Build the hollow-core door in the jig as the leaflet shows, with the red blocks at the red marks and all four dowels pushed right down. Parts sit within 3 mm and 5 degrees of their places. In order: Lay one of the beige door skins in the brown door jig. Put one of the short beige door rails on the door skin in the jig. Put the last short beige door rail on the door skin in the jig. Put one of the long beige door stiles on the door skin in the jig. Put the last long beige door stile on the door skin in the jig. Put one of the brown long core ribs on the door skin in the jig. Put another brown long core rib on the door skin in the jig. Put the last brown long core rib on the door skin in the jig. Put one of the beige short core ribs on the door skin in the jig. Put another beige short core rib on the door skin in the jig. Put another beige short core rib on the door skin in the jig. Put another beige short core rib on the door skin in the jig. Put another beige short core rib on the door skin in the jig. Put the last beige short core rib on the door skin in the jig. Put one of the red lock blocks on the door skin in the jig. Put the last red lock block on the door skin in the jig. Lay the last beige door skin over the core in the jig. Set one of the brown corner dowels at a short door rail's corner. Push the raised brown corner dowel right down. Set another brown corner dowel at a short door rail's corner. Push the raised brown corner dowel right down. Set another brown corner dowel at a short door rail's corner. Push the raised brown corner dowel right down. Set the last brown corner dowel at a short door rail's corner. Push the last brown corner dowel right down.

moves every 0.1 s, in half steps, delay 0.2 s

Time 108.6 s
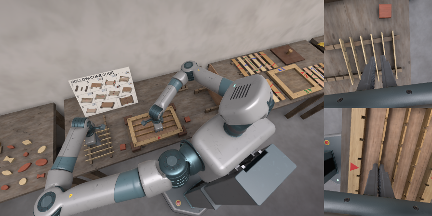C559 R498762361499600500467500594003e552677425 L407744333500600500532500405014e414662249

R510500501
R510502501
R510504501
R506508501
R504510499
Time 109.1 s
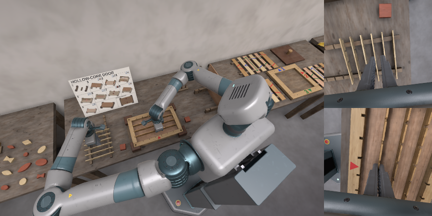C559 R499762361500600500467500594003e552677425 L407744333500600500533500405014e414662249

R500508498
R498504498
hold
R498504498
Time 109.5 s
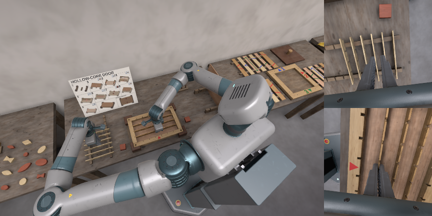C559 R499763361500600500467500594003e552678424 L407744333500600500532500405014e414662249

hold
hold
hold
R500500498
R498498498
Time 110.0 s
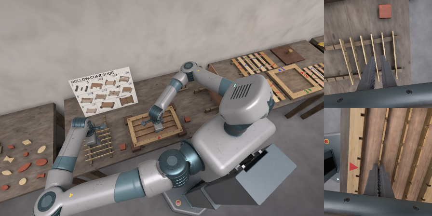C559 R498763361500600500467500594003e551678424 L407744333500600500532500405014e414662249

hold
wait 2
R500498498500500502511
hold
hold
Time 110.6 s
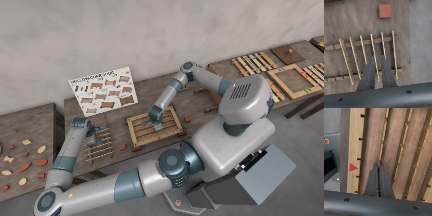C559 R498763361500600500467500594003e551678424 L407744333500600500532500405014e414662249

hold
R504480501 L484500498500500500510
R504448501 L448508495
R516422514 L424520492
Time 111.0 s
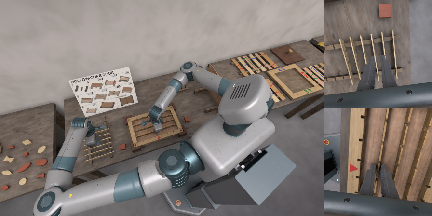C559 R498763360500600500467500594014e551678424 L407744333500600500532500405014e414662249

R540414536e533438541 L426534492
R568426564 L446534493
R593446587 L472524496
R611464604
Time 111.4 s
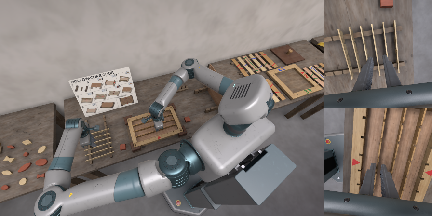C559 R500754362499600500467500594014e553672427 L398747332501600500532500405024e414663250

R618474611
R620480613500500498500 L502498498
R620482613e659468562
R620484613e667466553
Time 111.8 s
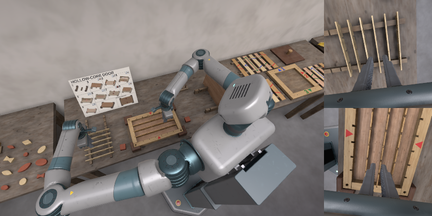C559 R515747377499600500467500594014e571665440 L394750332500600500532500405024e414664251

R620486613e672468541
R622490613e678470530
R622492613
R622496613
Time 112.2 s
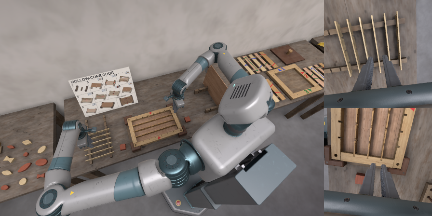C559 R534744395499600500467500594014e598660449 L394750331500600500532500405024e414664250

R622500613
R620500613
R618502611
R606502599e637486468
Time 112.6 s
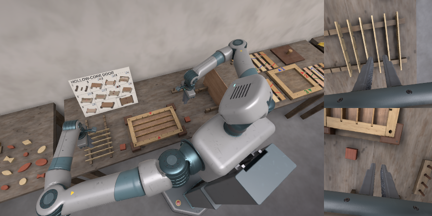C559 R553744413499600500467500594014e627657450 L394750332500600500532500405024e414664250

R586502578e603488471
R559500554e561488480
R534500529
hold
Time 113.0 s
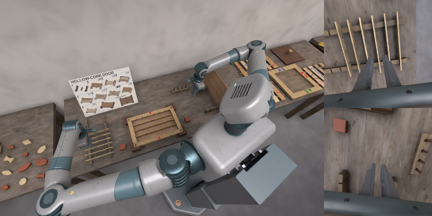C559 R571744430499600500467500594014e653654444 L394750332500600500532500405024e414664251

hold
hold
hold
L502530500
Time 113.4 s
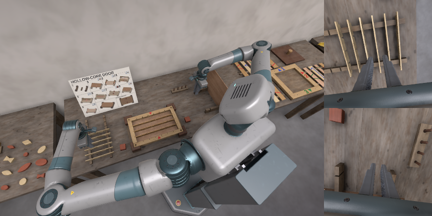C559 R574744433500600500467500594014e655654443 L394750332500600500532500405024e414664251

L500562500e497516520
L500588500
L500588500
L502570500
L502550498
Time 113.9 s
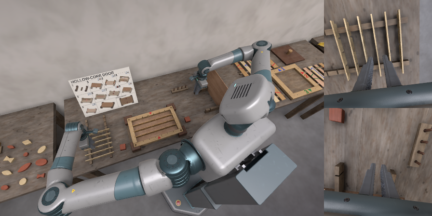C559 R574744433500600500467500594014e655654443 L394757332500600500532500405024e414666252

hold
L502512498
hold
L502500500500500500476
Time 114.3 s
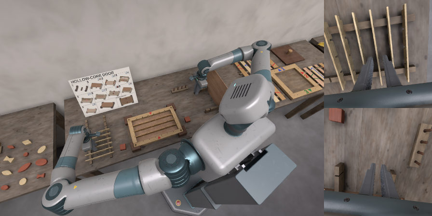C559 R574744433500600500467500594014e655654443 L394768332500600500532500405024e414670255

hold
hold
hold
hold
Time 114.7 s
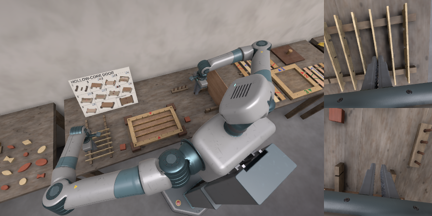C559 R574744433500600500467500594014e655654443 L394768332500600500532500405003e414670255

hold
L502462498
L504428499500498500500
L518396504500490500500
L539392511500478500500
L577412524500456500500
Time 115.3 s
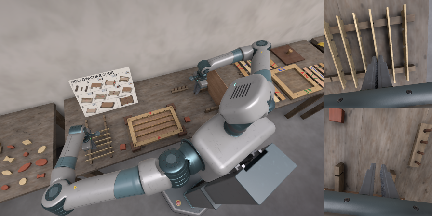C559 R574744433500600500467500594014e655654443 L394762332500600500533500406003e414667253

L616442538500434500500
L643468545500418500500e493506537
L659480551500408500500e491512555
L665488552500404498500
